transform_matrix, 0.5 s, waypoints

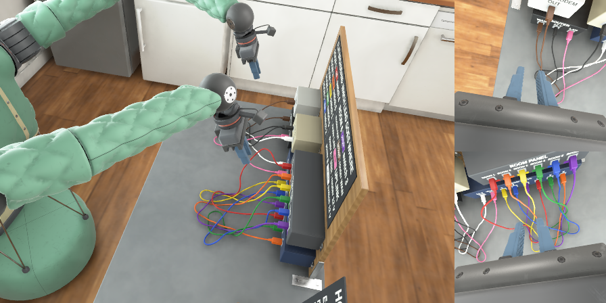R 925 -11 235, 43 2 -90, 5 -100 0, 22. L 888 417 212, 39 2 -92, 6 -100 0, 22. Camera 960 -644 902, -9 68 -72, 97 22 8
right matrix: 0.903 0.054 0.425 0.925 0.048 -0.999 0.025 -0.011 0.426 -0.002 -0.905 0.235; gripper: 0.022
left matrix: 0.919 0.059 0.390 0.888 0.056 -0.998 0.021 0.417 0.390 0.002 -0.921 0.212; gripper: 0.022

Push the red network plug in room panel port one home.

right matrix: 0.946 0.054 0.319 1.017 0.050 -0.999 0.020 0.077 0.319 -0.004 -0.948 0.195
left matrix: 0.918 0.058 0.392 0.887 0.054 -0.998 0.021 0.416 0.393 0.001 -0.920 0.213
